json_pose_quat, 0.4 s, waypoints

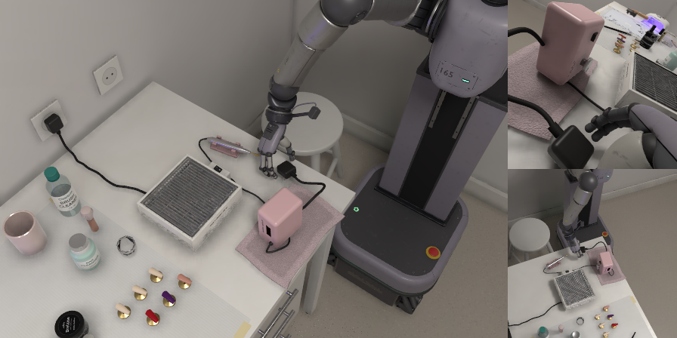R 412 -261 38, -6 37 -93, 98 -17 -13, 52, tips 14 7 105, 20 72 106, 6 71 106, -8 35 49. Camera 1057 131 1029, -48 -36 -80, -59 81 -1
{"arm": {"position": [0.412, -0.261, 0.038], "rotation": [0.165, -0.759, -0.623, -0.094], "gripper": 0.052, "thumb": [0.014, 0.007, 0.105], "index": [0.020, 0.072, 0.106], "middle": [0.006, 0.071, 0.106], "ring": [-0.008, 0.035, 0.049]}}

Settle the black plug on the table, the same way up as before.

{"arm": {"position": [0.413, -0.264, 0.048], "rotation": [0.164, -0.762, -0.620, -0.094], "gripper": 0.062, "thumb": [0.013, 0.002, 0.105], "index": [0.020, 0.076, 0.105], "middle": [0.006, 0.076, 0.106], "ring": [-0.008, 0.034, 0.054]}}
